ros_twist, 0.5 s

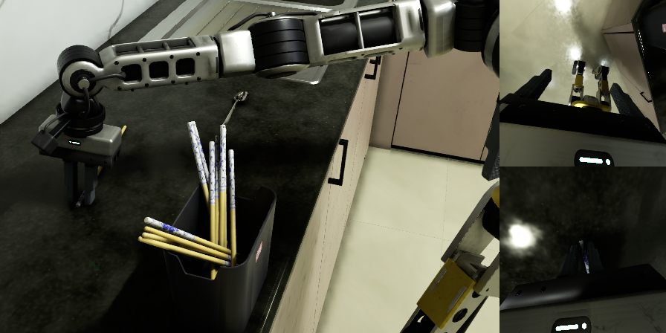R 633 -399 15, 16 2 -99, 81 -57 12, 17. L 341 151 295, 0 0 -100, 0 -100 0, 110. Camera 732 363 596, -38 -72 -59, -89 46 1

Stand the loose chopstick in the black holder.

right_twist: {linear: {x: 0.000, y: 0.001, z: 0.011}, angular: {x: -0.01, y: 0.00, z: 0.00}}
right_gripper: {position: 0.000}
left_twist: {linear: {x: 0.000, y: 0.000, z: 0.000}, angular: {x: 0.00, y: 0.00, z: 0.00}}
left_gripper: {position: 0.110}
